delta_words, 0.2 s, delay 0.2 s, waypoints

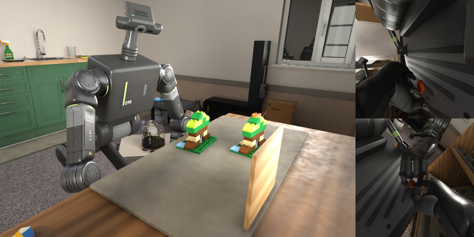R -147 854 896, 2 100 9, 64 -8 76, 0, tips 33 78 94, 29 110 121, 5 41 64, -10 37 59, -22 38 55. L -121 849 968, 21 73 -65, 95 0 31, 31, tips 15 -15 125, 15 -78 125, 6 -44 74, -10 -40 66, -22 -39 60. Base. Camera 1117, 0 31 95, 100 -1 0

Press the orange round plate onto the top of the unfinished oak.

R down 1 away 3 tipaway 0t500500501i500501500m500500500r500500500l500500500 L tipaway 0 close 1t500500500i500501500m500500501r500500499l500500500 B500500500
